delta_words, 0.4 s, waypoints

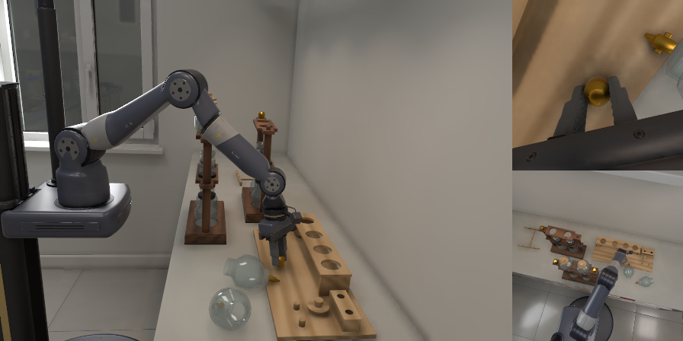R 95 541 986, 14 98 -10, -58 0 -81, 27. Base. Camera 1399, 2 28 96, 100 -5 0

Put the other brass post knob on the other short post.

R left 20 up 126 away 81 ccw 1 tipright 1 close 9 B500500500
